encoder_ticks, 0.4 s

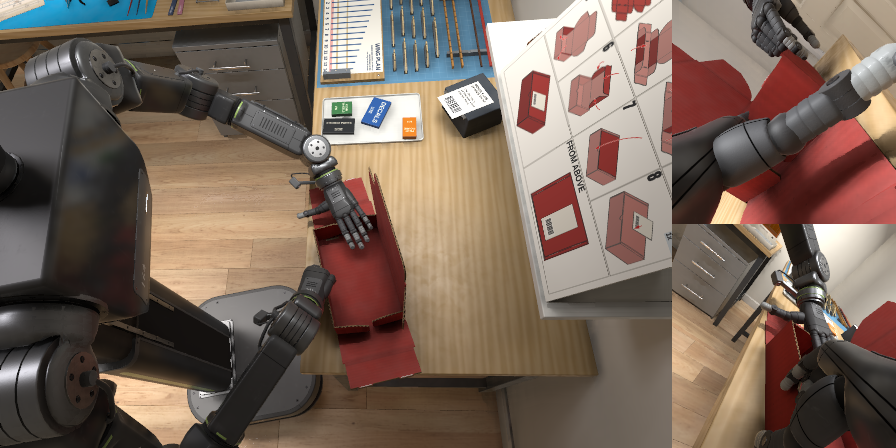R joints -3 27 -40 115 -141 53 151, 325 -15 851, 5 13 -99, 36 92 14, 28, tips 12 11 104, 13 67 105, 5 37 62, -8 34 55, -18 33 50. L joints 12 40 -46 80 117 -38 -105, 418 131 797, 23 -37 -90, -16 90 -41, 81, tips 102 -1 26, 22 -121 81, 4 -126 89, -15 -122 82, -34 -105 69. Torso joints 840. Base. Camera 409 -300 1723, -2 44 -90, 98 -16 -10
2019,2354,1594,3352,443,2656,3761,28,12,11,104,13,67,105,5,37,62,-8,34,55,-18,33,50,2189,2506,1520,2963,3378,1618,850,81,102,-1,26,22,-121,81,4,-126,89,-15,-122,82,-34,-105,69,840,0,0,2048

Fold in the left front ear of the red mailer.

2021,2353,1594,3352,442,2659,3764,29,12,11,104,12,69,106,5,37,62,-9,34,55,-18,33,50,2169,2497,1530,2964,3368,1651,819,81,102,0,26,22,-121,81,4,-126,88,-15,-122,82,-34,-102,72,840,0,0,2048
